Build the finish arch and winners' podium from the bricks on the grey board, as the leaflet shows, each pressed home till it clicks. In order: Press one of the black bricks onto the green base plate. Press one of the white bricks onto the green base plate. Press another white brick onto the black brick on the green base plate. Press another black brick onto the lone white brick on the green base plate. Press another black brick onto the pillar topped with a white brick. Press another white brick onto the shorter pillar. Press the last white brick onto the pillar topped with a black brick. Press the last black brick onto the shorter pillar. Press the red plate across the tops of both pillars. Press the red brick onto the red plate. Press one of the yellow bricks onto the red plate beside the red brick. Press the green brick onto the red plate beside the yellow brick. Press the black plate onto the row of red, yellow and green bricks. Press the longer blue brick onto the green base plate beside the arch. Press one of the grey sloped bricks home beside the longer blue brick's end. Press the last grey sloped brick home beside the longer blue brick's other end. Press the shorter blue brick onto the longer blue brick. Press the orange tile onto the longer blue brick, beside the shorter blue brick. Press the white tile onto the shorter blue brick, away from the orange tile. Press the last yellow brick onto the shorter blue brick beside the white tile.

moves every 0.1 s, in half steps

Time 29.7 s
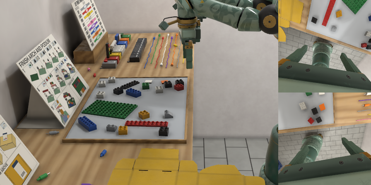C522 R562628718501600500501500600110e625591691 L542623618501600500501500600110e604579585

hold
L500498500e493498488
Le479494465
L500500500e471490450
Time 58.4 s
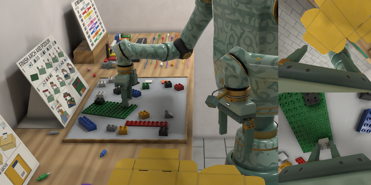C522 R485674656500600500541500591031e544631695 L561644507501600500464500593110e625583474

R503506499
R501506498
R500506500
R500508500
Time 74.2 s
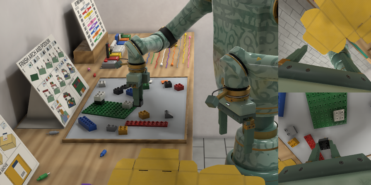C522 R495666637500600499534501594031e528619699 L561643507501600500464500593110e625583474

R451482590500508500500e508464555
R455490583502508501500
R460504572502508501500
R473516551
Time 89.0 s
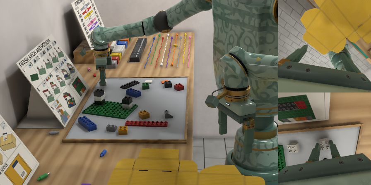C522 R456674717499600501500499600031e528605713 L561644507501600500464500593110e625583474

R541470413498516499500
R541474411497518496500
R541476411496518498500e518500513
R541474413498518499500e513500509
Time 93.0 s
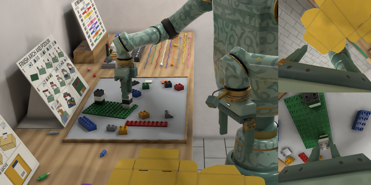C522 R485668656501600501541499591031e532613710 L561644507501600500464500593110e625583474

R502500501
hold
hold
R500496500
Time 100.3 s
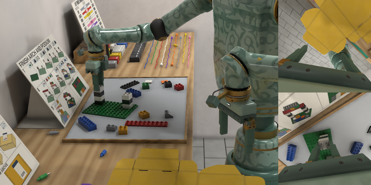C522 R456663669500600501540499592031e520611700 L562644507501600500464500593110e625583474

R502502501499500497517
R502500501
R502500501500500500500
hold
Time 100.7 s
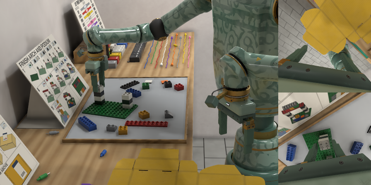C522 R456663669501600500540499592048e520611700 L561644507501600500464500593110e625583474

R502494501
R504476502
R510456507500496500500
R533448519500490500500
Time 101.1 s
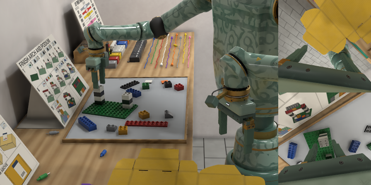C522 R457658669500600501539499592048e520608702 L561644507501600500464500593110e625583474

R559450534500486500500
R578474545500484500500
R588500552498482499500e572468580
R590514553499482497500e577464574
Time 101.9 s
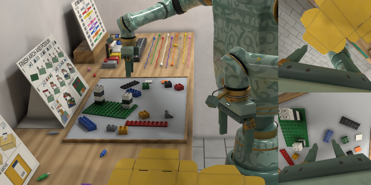C522 R490655688500600500515500599048e546591732 L561644507501600500464500593110e625583474

R583518548500484500500e607538513
R591518556503484499493e619540503
R592520557503484499500e622534493
R592522554503484499500e619526485
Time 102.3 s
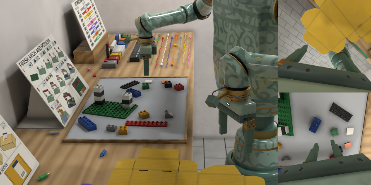C522 R508659699499600499502501600041e572599733 L561643507501600500464500593110e625583474

R592524554504484497500e618520478
R585528549504484497500e606516470
R571534542503486499500
R552538530501490498500
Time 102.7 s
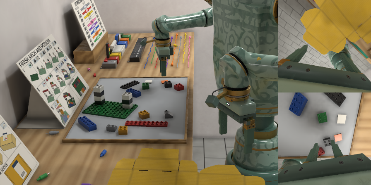C522 R524664708499600500492500600041e595603727 L561643507501600500464500593110e625583474

R530532517501494498500
R511524505
R504516502
R502508501
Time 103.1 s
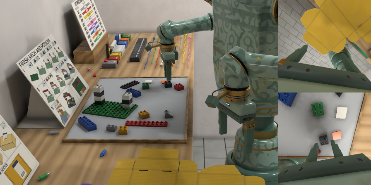C522 R529671711500600500488500599041e600605724 L561644507501600500464500593110e625583474

hold
hold
R500500500
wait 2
R499508497500498500503
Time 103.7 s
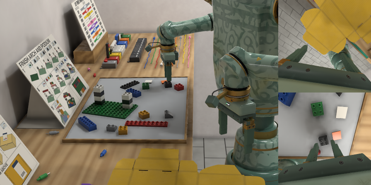C522 R529671711500600500488500599043e600605724 L561644507501600500464500593110e625583474

R499516493
R500522496500498500500
R501524498e500518487
R500522500e502518487
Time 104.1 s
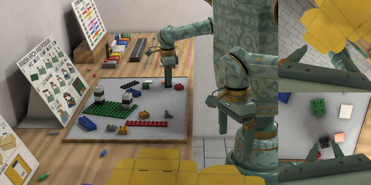C522 R529676710500600500487500599044e599608722 L561644507501600500464500593110e625583474

R500514500
R500508500
hold
hold
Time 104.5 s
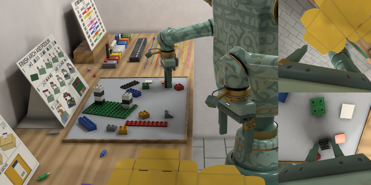C522 R529678710500600500487500599044e599610721 L561643507501600500464500593110e625583474

R500500500500500500460
R500500500500500500460
R500500500500500500467
hold
R499498497
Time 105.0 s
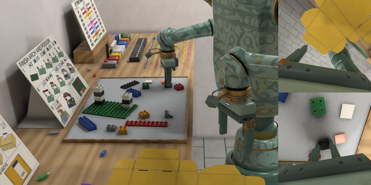C522 R529678710500600500487500599031e599610721 L561644507501600500464500593110e625583474

R491486487500502500500
R477470471500506500500
R456462449500514500500
R442462431500522500500
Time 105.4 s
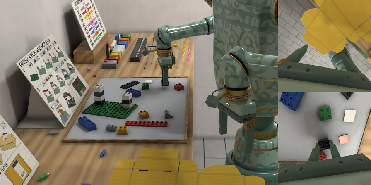C522 R526674706500600500490500600031e593609724 L561643507501600500464500593110e625583474

R435464423497524501500e404504519
R432464420497524501500e393500514
R433462418497522501500e385494508
R435462419497522501500e384490501
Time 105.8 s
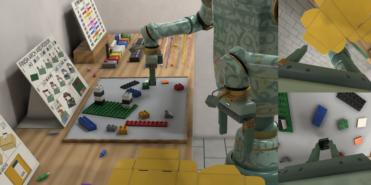C522 R510665686500600501510499599031e569609728 L561643507501600500464500593110e625583474

R434464421496524500500e385490488
R434464421496524500500e390496475
R435464419497524501500e398506459
R435468419497524501500e407516445
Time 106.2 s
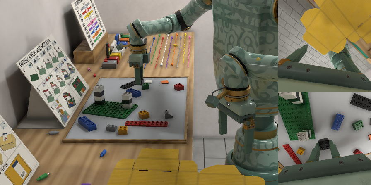C522 R496658670500600501528499596031e545608722 L561644507501600500464501593110e625583474

R439480425497520501500e424524438
R450496435497516501500e445528440
R469512458497510501500
R489522481
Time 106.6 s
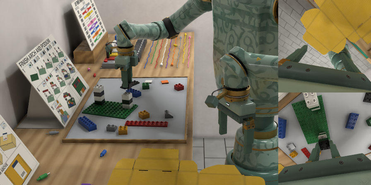C522 R486656657500600501540499592031e532613710 L561644507501600500464501593110e625583474

R496520494
R499512497
R500506500
hold
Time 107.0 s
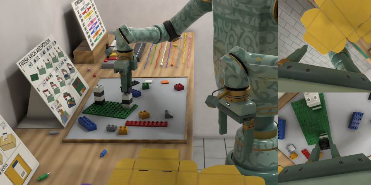C522 R485660656500600500540500592031e533615709 L561644507501600500464500593110e625583474

hold
hold
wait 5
R500502500
R500504500503500499500
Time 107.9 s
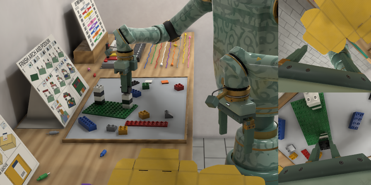C522 R485660656500600500540500592031e533615709 L561644507501600500464500593110e625583474

R501506498
R501506498
R502506501500498500500
R502508501
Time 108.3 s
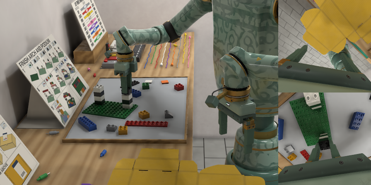C522 R485662656500600501539499592031e533616708 L561644507501600500464500593110e625583474

R500510500
R500514500
R500516500
R500516500
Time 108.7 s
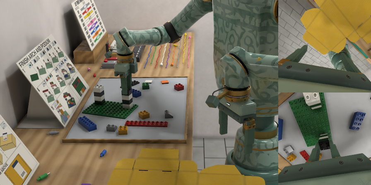C522 R485663656500600501539499592031e533616707 L562644507501600500464500593110e625583474

hold
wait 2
R500508500
R502502501500500500517
R500500500
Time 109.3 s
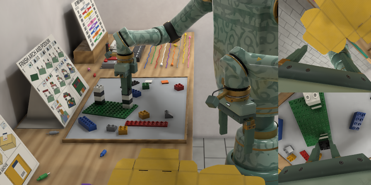C522 R485663656500600501539499592035e533616708 L561644507501600500464500593110e625583474

hold
hold
R503494499
R504474497500498500500
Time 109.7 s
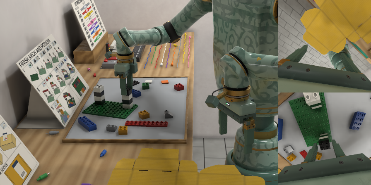C522 R486662656500600501539499592048e533616708 L561644507501600500464500593110e625583474

R506454487500496500500e480482504
R519452456500492500500e470488488
R533466425500488500500e465498467
R538494409498486499500e471516450
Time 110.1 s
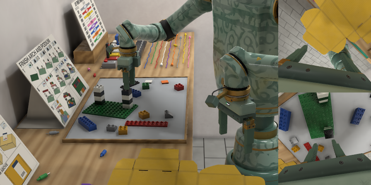C522 R490654647500600502534499594048e527613705 L561643507501600500464501593110e625583474

R541520404498486499500e484534438
R541534404498486499500e492542429
R541538409498484499500e502544428
R537542420497486501500e513544433
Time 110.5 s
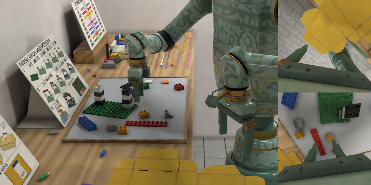C522 R497659629500600501525499597048e525622690 L561644507501600500464501593110e625583474

R530546435499488502500e522540442
R519542458e522530460
R509532482498498499500e520520481
R502520496498498499500
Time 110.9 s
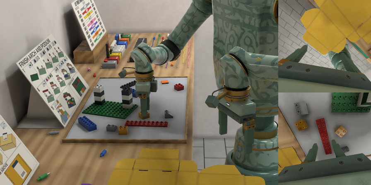C522 R503669616500600501518499598048e530628681 L561644507501600500464500593110e625583474

R500512500
hold
hold
hold
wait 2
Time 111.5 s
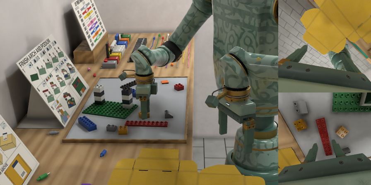C522 R503671616500600500517500599048e531629681 L561644507501600500464500593110e625583474

R504510502
R505522504
R503532504
R500534500
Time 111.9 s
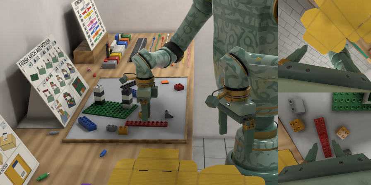C522 R504675617500600500517500599048e533630681 L561644507501600500464500593110e625583474

R500528500
R502518501
R502510501
R500506500
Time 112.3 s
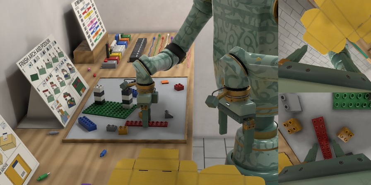C522 R504680617500600500517500599048e535632681 L561644507501600500464500593110e625583474

hold
hold
R502500501500500500460
R502500501500500500460
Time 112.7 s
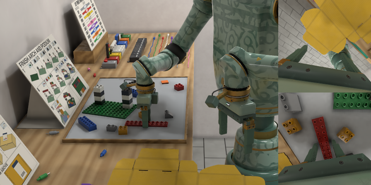C522 R504680617500600500517500599047e535632681 L561644507501600500464500593110e625583474

R500498500500500500466
R500498500
R500496500
R499478502
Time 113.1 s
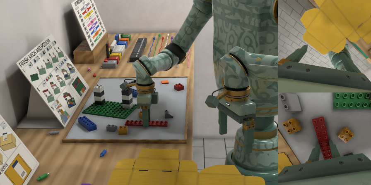C522 R504680617500600500517500599031e535632681 L561644507501600500464500593110e625583474

R496456507500502500500
R487436522500508500500
R473426540500510500500
R460434558500510500500e470462543
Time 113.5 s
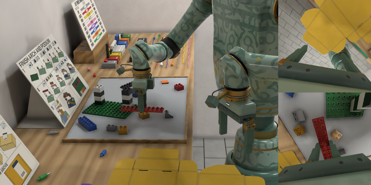C522 R500667621499600500521501598031e530627686 L561644507501600500464500593110e625583474

R452448570501512498500e478462549
R447460576501512498500e486462551
R445466580500510500500e491464549
R447470581500510500500e495466547
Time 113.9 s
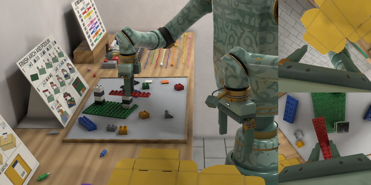C522 R487657640500600499530501595031e526619697 L561644507501600500464500593110e625583474

R448472579500510500500e496468540
R445472580502512501500e498470535
R446476578502512501500e499474529
R452490570500508500500e502486519
